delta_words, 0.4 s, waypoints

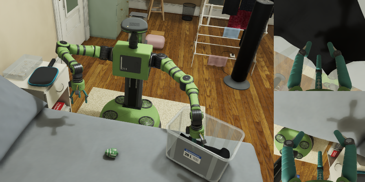R -317 1048 1310, 3 99 -14, -77 -7 -64, 89. L 437 1141 1039, 19 97 -12, -76 7 -65, 52. Camera 1222, 4 58 81, 100 -6 0

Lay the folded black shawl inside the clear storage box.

R right 0 L left 23 up 7 away 23 tipnear 1 ccw 23 tipleft 6 open 14
